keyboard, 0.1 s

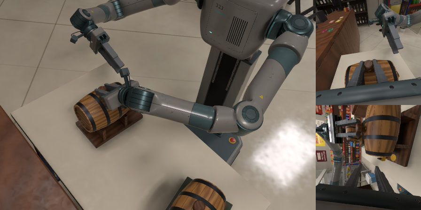R -84 894 903, 66 40 -64, -21 91 35, 46. L -133 868 754, -56 56 62, 74 0 67, 32. Base. Camera 1101, 7 78 62, 100 -8 0

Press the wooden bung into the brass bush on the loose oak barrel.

L> x10
